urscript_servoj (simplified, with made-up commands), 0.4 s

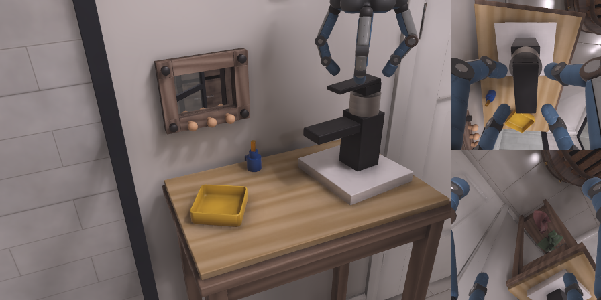R joints 52 45 -106 115 43 -97 -23, 496 -89 167, 0 0 -100, 0 100 0, 195, tips 0 -110 179, 109 0 179, 0 109 179, -109 0 179. L joints -54 56 89 104 -57 -99 -5, 641 241 263, 0 0 -100, -75 -66 0, 78, tips 0 49 179, 49 0 179, 0 -49 179, -49 0 179. Torso joints 541. Base. Camera 112 815 485, 79 -39 -46, -48 -88 -7
right: servoj([0.8992, 0.7827, -1.8494, 1.9996, 0.7503, -1.6883, -0.4055])
right: rq_move(0)
right: set_thumb([0.000, -0.110, 0.179])
right: set_index([0.109, 0.000, 0.179])
right: set_middle([0.000, 0.109, 0.179])
right: set_ring([-0.109, 0.000, 0.179])
left: servoj([-0.9468, 0.9730, 1.5513, 1.8160, -0.9901, -1.7207, -0.0903])
left: rq_move(153)
left: set_thumb([0.000, 0.049, 0.179])
left: set_index([0.049, 0.000, 0.179])
left: set_middle([0.000, -0.049, 0.179])
left: set_ring([-0.049, 0.000, 0.179])
set_torso([0.541])
set_base([0.000, 0.000, 0.0000])

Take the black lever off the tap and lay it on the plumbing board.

left: servoj([-0.9517, 0.9560, 1.5787, 1.7915, -0.9657, -1.6874, -0.0773])
left: rq_move(173)
left: set_thumb([0.000, 0.040, 0.179])
left: set_index([0.041, 0.000, 0.179])
left: set_middle([0.000, -0.041, 0.179])
left: set_ring([-0.041, 0.000, 0.179])
